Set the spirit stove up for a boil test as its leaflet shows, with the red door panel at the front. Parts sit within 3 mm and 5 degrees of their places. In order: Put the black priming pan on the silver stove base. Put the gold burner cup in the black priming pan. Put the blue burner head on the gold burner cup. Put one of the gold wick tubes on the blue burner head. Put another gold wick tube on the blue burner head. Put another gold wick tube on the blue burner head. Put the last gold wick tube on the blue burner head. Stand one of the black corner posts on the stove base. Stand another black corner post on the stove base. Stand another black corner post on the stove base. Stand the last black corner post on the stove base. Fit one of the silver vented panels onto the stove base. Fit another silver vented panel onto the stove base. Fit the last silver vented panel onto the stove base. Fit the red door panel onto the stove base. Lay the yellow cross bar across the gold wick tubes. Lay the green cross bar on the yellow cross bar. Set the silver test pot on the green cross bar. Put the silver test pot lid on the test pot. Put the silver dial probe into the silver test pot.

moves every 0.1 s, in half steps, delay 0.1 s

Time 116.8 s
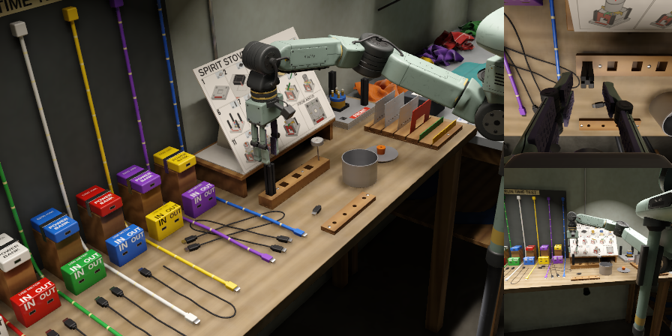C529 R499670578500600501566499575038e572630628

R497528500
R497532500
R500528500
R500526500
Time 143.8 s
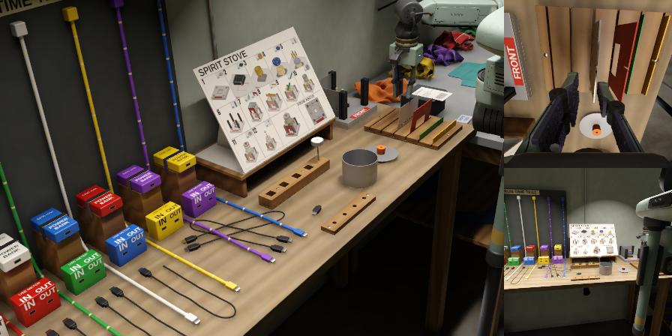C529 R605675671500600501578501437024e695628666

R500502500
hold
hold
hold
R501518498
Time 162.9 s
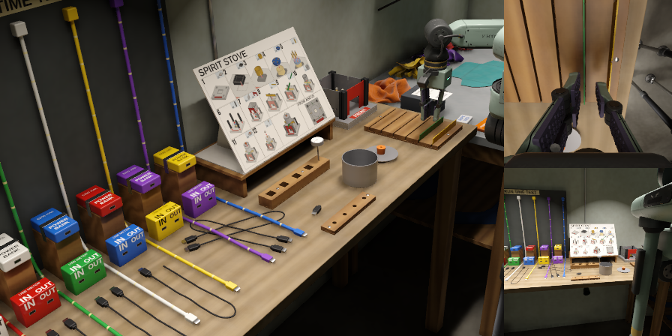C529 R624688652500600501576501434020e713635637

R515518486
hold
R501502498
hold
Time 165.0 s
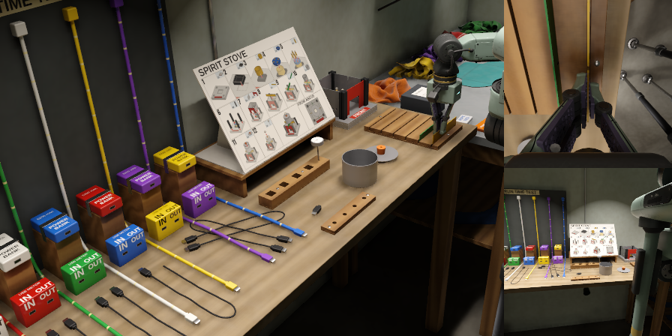C529 R628696648500600500576500434001e717639634

R457460537
R443448549e440462540
R431440558
R425438563
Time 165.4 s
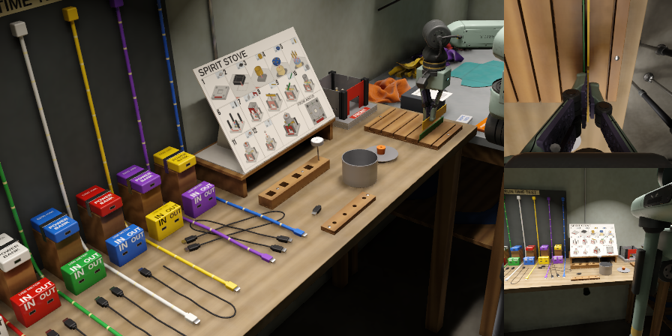C529 R620687655500600499576499434001e708633640

R421438568
R420442570
R418448569
R414452570
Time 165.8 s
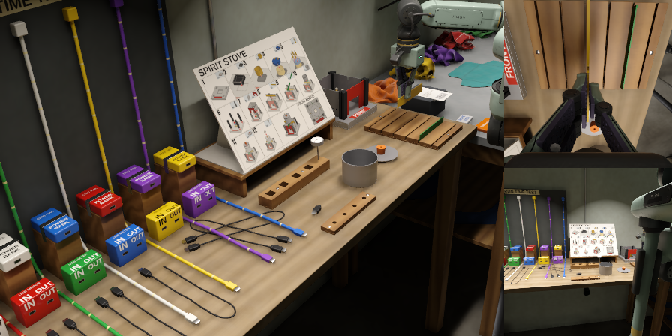C529 R603674669500600498576499434001e690627650

R410460572
R406470574
R405484573
R404496570
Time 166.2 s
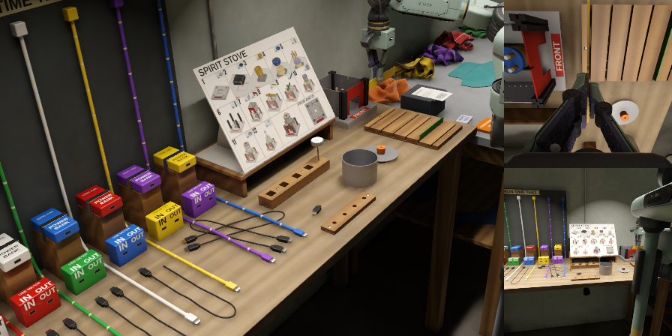C529 R584665685500600498576498435001e667624657

R404506568
R405514566
R418518556
R436518542
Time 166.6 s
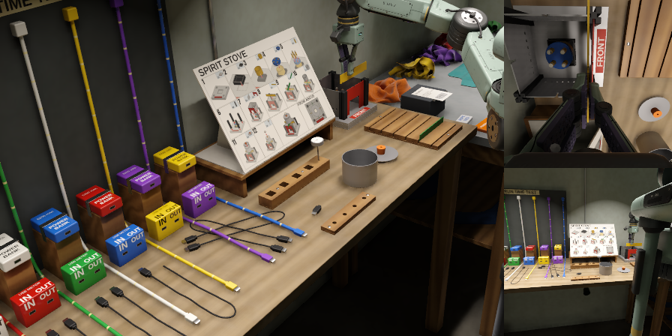C529 R567665698500600498576498435001e641628659

R462520527
R481520516
R495514506502500501500
R500506503
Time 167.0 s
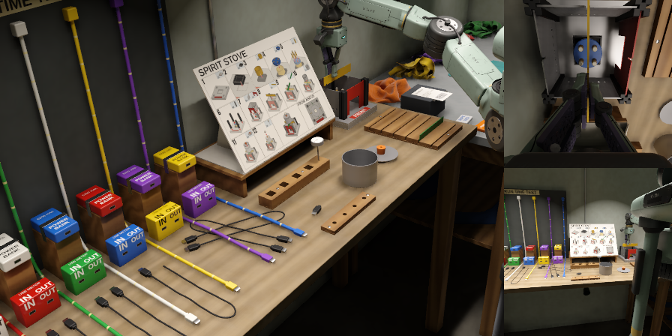C529 R554669705500600499576499435001e627631658

hold
hold
R500506500
R500512500
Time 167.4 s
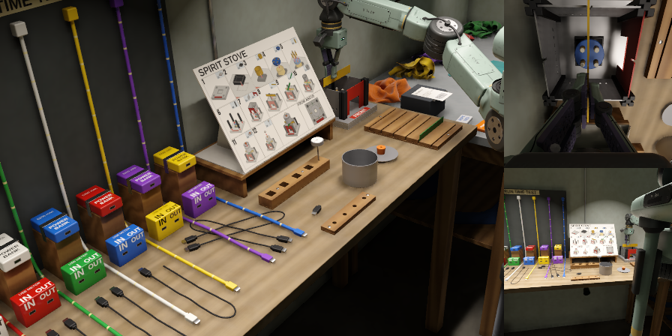C529 R554670706500600499576500435001e628632658

R502516501
R500516500
hold
hold
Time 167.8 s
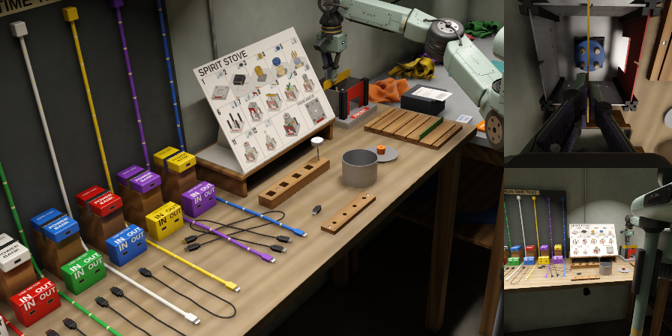C529 R554673706500600499576500435001e629633659

hold
R500508500
R500516500
R500518500
R500514500
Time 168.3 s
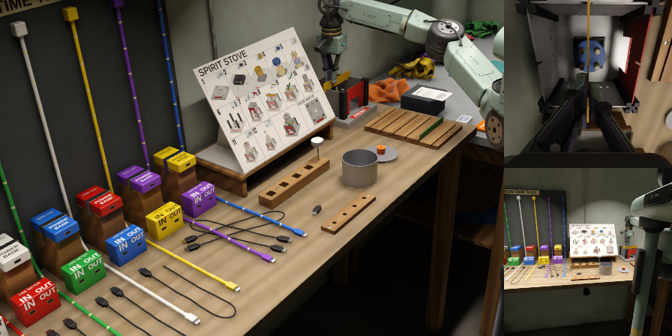C529 R554675706500600499576500434001e629634659

hold
hold
hold
R500500500500500500510
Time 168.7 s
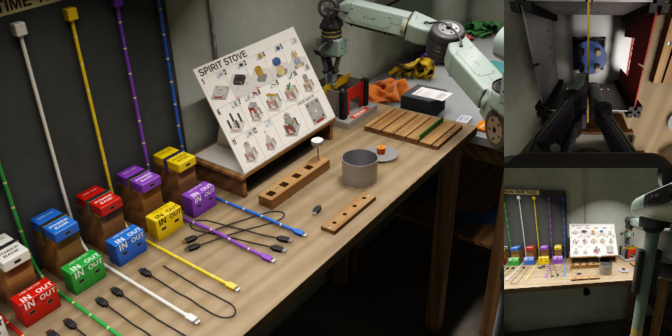C529 R554676706500600499576500434001e630634660

R500500500500500500508
hold
hold
R500492500
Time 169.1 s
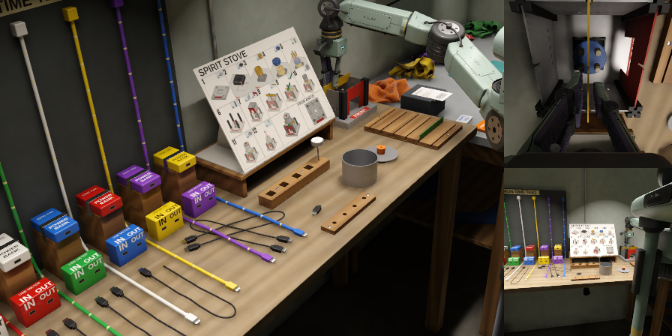C529 R554676706500600500576500434014e630634660

R500478500
R513470492500500500506
R538470479
R567472465
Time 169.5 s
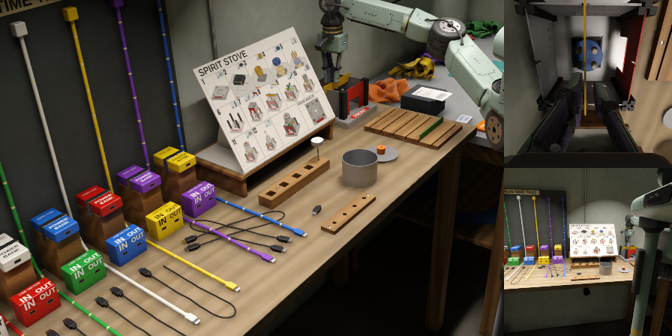C529 R556672705500600500576500434016e630633659

R589472449
R601482436e630470493
R604500426
R600522420
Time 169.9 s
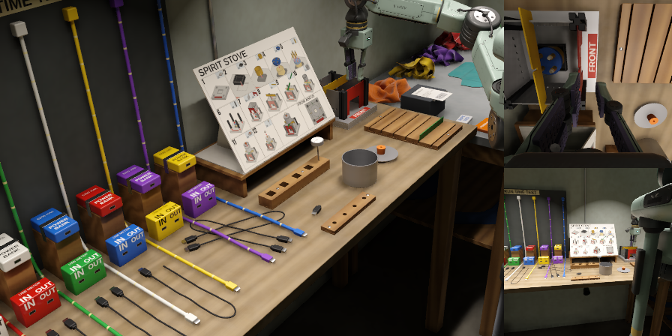C529 R575668693500600501576501434020e653627659

R591540419
R589552419
R587558421
R589558422
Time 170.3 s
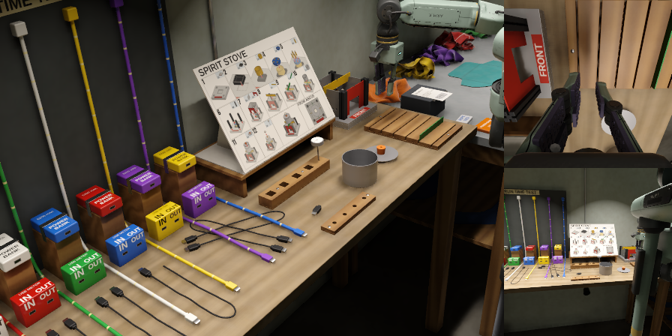C529 R592675678500600501576501434020e679627655

R591554423
R590548428
R579538439e579516452
R561532453
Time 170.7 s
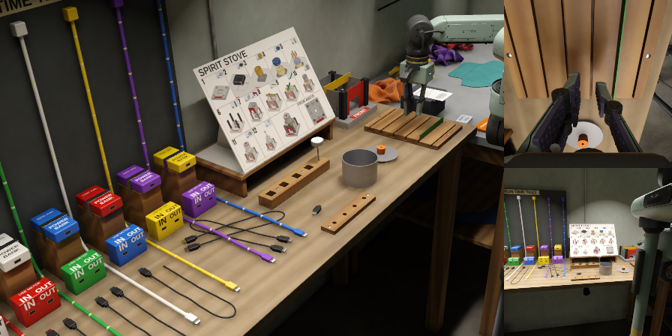C529 R613687660500600500576501434020e700632646

R536524472
R517518488
R505508496
hold
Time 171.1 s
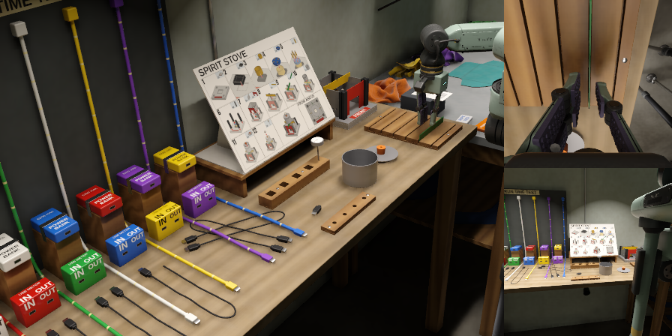C529 R620692655500600500576500434020e709634640

hold
hold
R500516500
R500530500
R501532498
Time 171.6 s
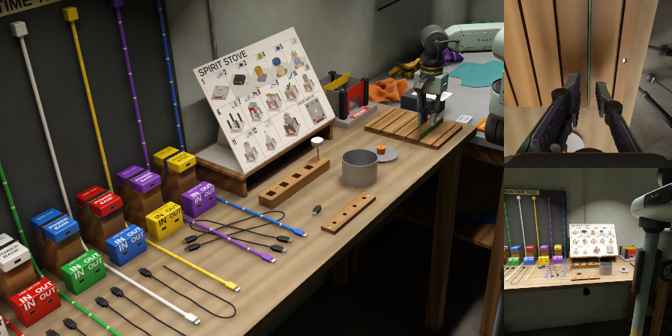C529 R620692655500600500575500434020e709635640

R501526498500500500480
R500516500
R500508500
R500504500
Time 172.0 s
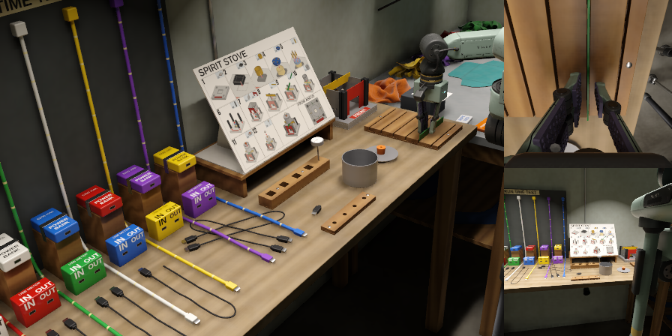C529 R620698655500600499576499434017e710637641

hold
hold
hold
hold
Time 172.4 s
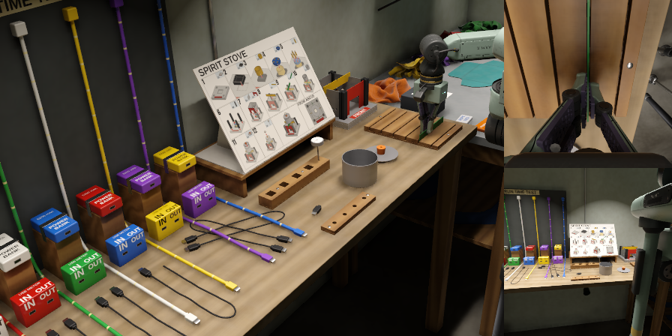C529 R620699655500600499575500434002e710637641

R500484500
R499468502
R493462510500492500500
R484464521500480500500
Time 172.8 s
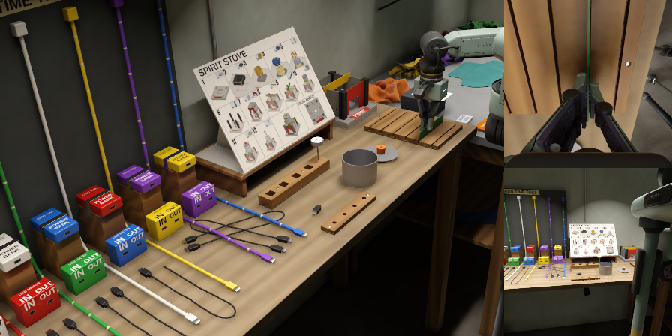C529 R620697655500600499576500434001e710636640

R471456538500464500500
R460446550500454500500
R447434560500444500500
R441426565503438500500
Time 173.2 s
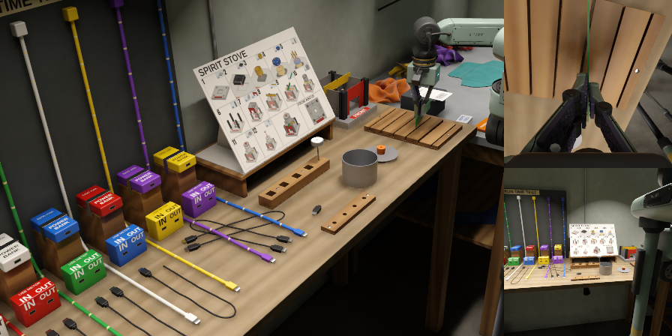C529 R615686662500600499589500454001e703635645

R431424568502434501500
R428428566502434501500
R419434567502434501500
R414444568503436500500
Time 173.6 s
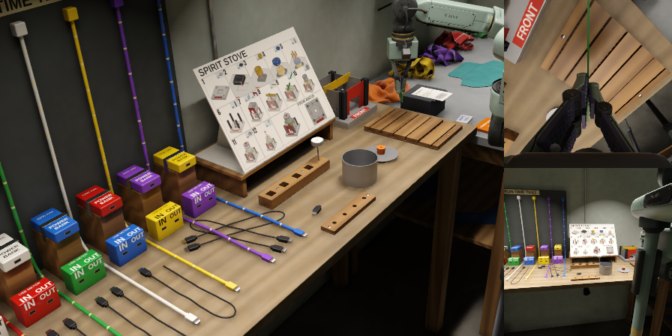C529 R603672674500600498600500493001e685633655

R409462571503436500500
R406480574502438501500
R408500576503440502500
R413512575504444501500
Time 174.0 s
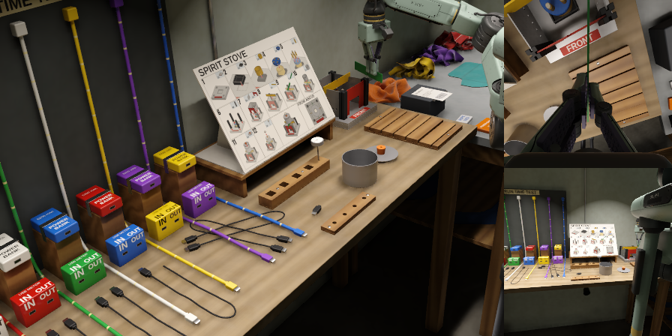C529 R582662691500600498590501544001e661632661

R429518564504454501500
R446520552503464502500
R470520533503478502500
R485520516
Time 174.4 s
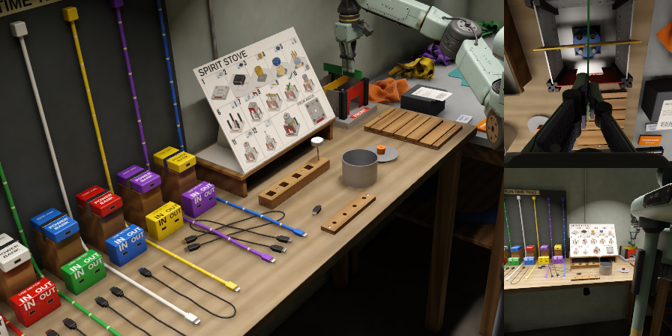C529 R568664703501600498571501570001e640635662

R495514506503498500500
hold
hold
hold
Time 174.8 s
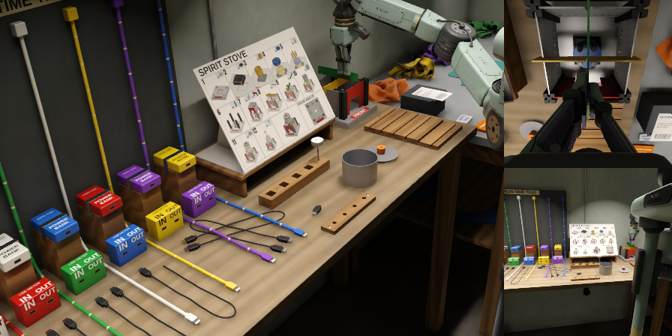C529 R565667707500600499566500575001e637636662

R500502500
R497506500
R497506500
R498508499500502500500
R498512499
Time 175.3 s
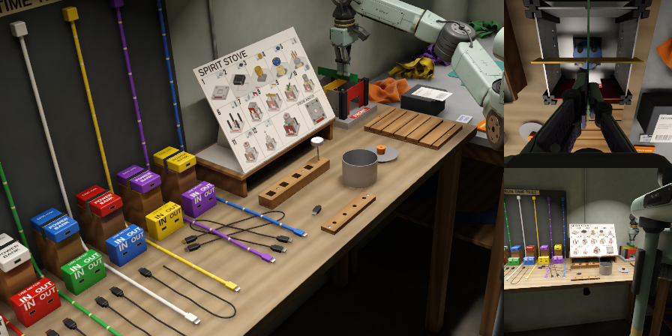C529 R565668707500600499566500575001e637636662

R500518500
R500520500
R500518500
R500512500
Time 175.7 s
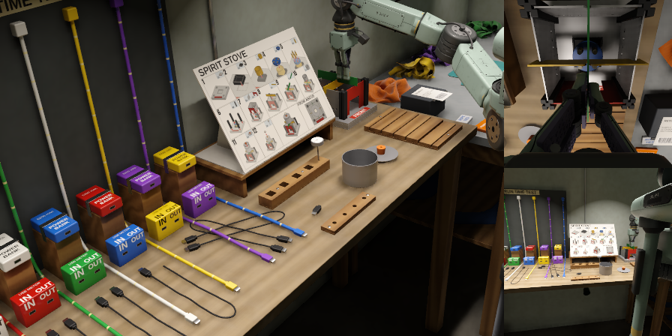C529 R565672707500600499567500574001e638638663

hold
hold
hold
hold
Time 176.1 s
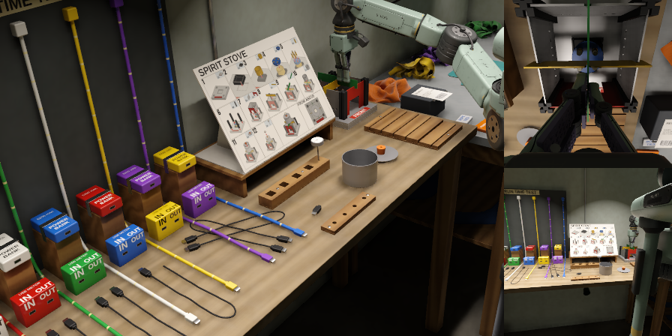C529 R565673707500600499567500574001e639639663

hold
R500506500
R500512500
R500516500
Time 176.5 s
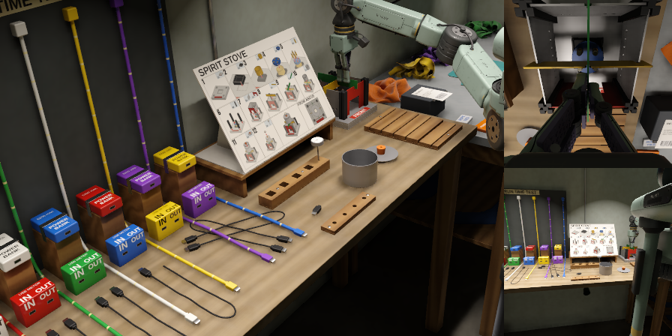C529 R565674707500600499567500574001e639639663

R500512500
hold
hold
R500502500500500500510
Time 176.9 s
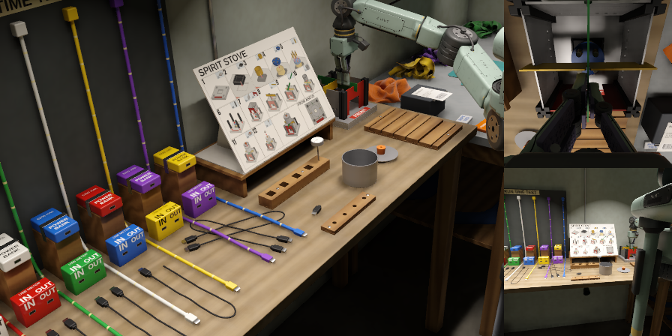C529 R565676707500600499567500574001e640640664

R500502500500500500508
hold
hold
R500496500
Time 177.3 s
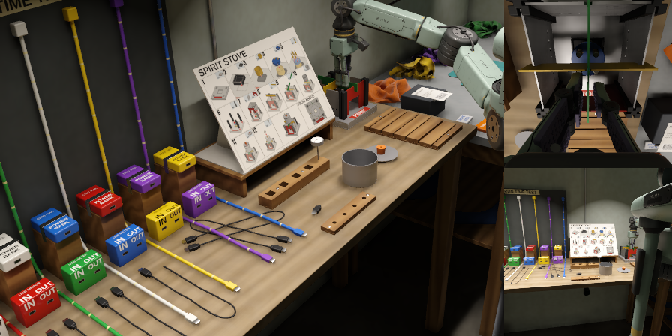C529 R565676707500600499567500574014e640640664

R500480500
R502462494500500500540
R508452466500500500540
R514454435500500500540
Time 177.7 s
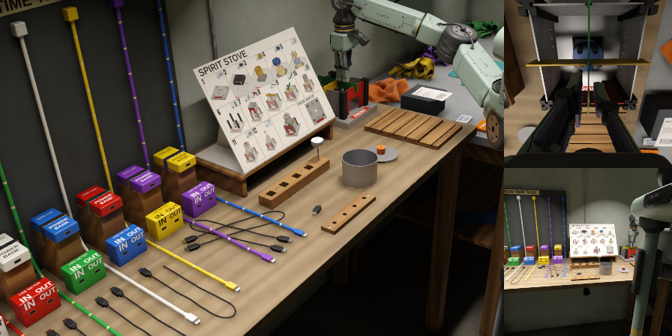C529 R565671705500600499567500574015e639638663

R517466408500500500540
R512482388500498500540
R504496378498498499540
R500508377497500500540e531494499
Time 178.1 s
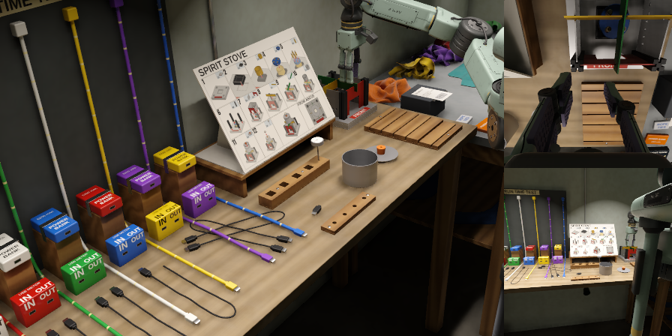C529 R568665685500600501566499575047e649635662

R494516378497500500540
R495520381497500500540
R490524377497500500540
R489526379498500499540
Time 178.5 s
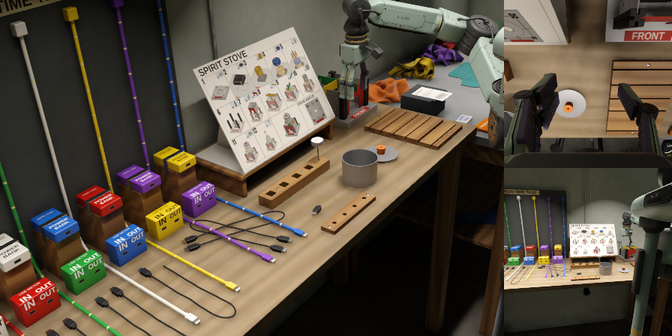C529 R567668660500600500566500575082e653634662

R489526379498500499533
R488528380
R489528382
R487530378
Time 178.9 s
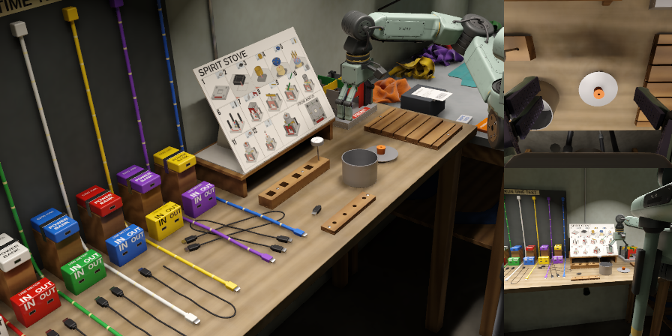C529 R564674634500600501566499575117e649632662

R488530380e448484489
R487528388497498500500e445484486
R489524402
R490522420e446508492
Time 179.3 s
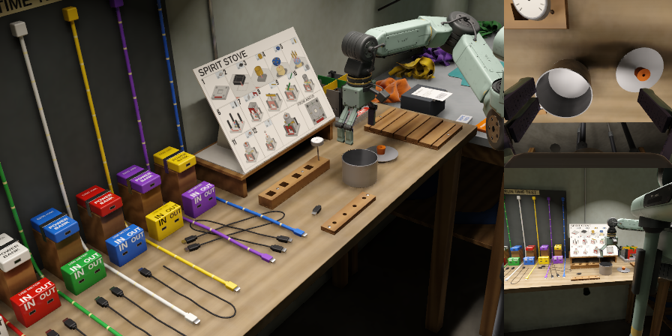C529 R561679613500600501566499575120e638629659

R494520448e457526500
R498518473e474530505
R500510490e489520504
hold
